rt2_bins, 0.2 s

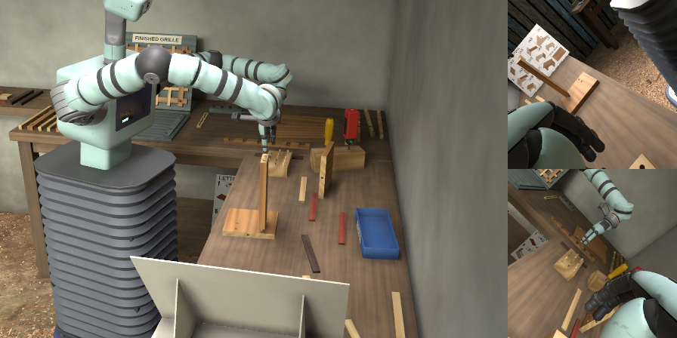R 539 18 278, -3 12 -99, -17 98 13, 44, tips 13 11 105, 18 68 106, 4 67 105. L 388 416 162, 0 -2 -100, -17 98 -2, 19, tips 13 -23 105, 17 -55 106, 4 -55 105. Base. Camera 1110 -1415 893, -36 84 -41, 92 40 2

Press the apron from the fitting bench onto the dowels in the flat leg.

0 128 128 126 128 128 128 115 128 128 128 128 128 128 128 128 128 128 128 128 128 128 128 197 128 128 128 128 128 128 128 128 128 128 128 128
